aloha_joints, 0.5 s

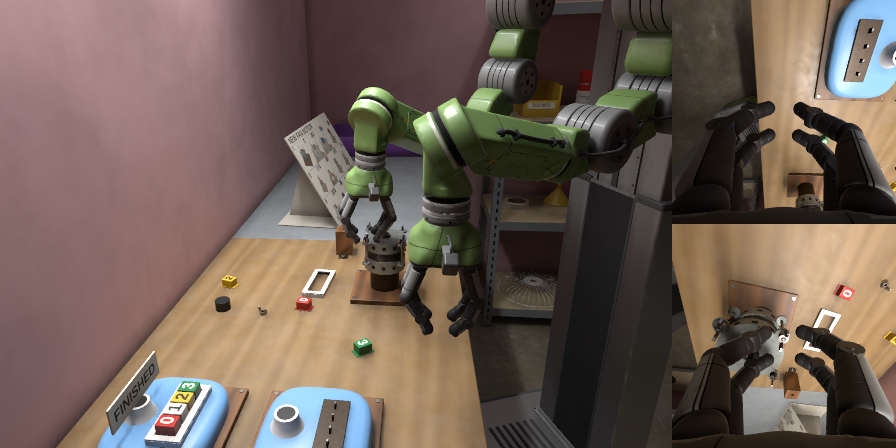R joints -25 8 30 77 108 153 146, 496 -32 151, 4 -11 -99, 99 -14 6, 26, tips 19 -21 147, 18 21 147, -18 21 146, -18 -21 146. L joints 20 -10 75 39 131 132 -90, 501 350 176, 0 0 -100, 93 -36 0, 20, tips 18 18 147, 18 -18 147, -18 -18 147, -18 18 147. Torso joints 800. Base. Camera 768 906 563, -20 -91 -37, -97 23 -4
[0.347, -0.167, 1.313, 0.689, 2.294, 2.312, -1.564, 0.16, 0.018, 0.018, 0.147, 0.018, -0.018, 0.147, -0.018, -0.018, 0.147, -0.018, 0.018, 0.147, -0.443, 0.135, 0.517, 1.346, 1.890, 2.670, 2.556, 0.21, 0.019, -0.021, 0.147, 0.018, 0.021, 0.147, -0.018, 0.021, 0.146, -0.018, -0.021, 0.146, 0.800, 0.000, 0.000, 0.000]

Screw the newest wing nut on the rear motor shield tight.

[0.347, -0.167, 1.312, 0.689, 2.294, 2.312, -1.563, 0.16, 0.018, 0.018, 0.147, 0.018, -0.018, 0.147, -0.018, -0.018, 0.147, -0.018, 0.018, 0.147, -0.409, 0.024, 0.635, 1.342, 2.138, 2.447, 1.540, 0.21, 0.018, -0.022, 0.147, 0.018, 0.022, 0.147, -0.018, 0.020, 0.147, -0.018, -0.021, 0.146, 0.800, 0.000, 0.000, 0.000]
